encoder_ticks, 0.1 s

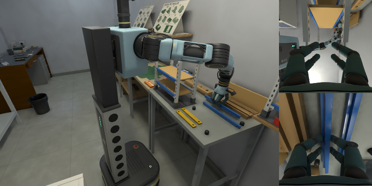R joints 83 39 -117 64 -80 60 32, 556 -312 812, 1 0 -100, -99 17 -1, 13, tips 19 -13 129, 19 15 130, -19 15 130, -19 -14 130. L joints 54 64 -46 94 -37 82 15, 447 178 1127, -17 -92 -35, 98 -18 -1, 30, tips 18 23 131, 19 -24 131, -19 -23 131, -19 23 131. Torso joints 731. Base. Camera -310 -765 1350, 44 77 -47, 86 -51 -3
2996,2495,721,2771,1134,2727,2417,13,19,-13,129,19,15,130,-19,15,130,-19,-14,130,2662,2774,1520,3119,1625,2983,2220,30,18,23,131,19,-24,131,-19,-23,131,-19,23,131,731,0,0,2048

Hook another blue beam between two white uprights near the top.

3087,2543,705,2860,1140,2779,2365,0,18,18,109,19,-30,91,-19,-31,91,-19,30,92,2661,2775,1520,3120,1625,2983,2219,30,18,23,131,19,-23,131,-19,-23,131,-19,24,131,731,0,0,2048
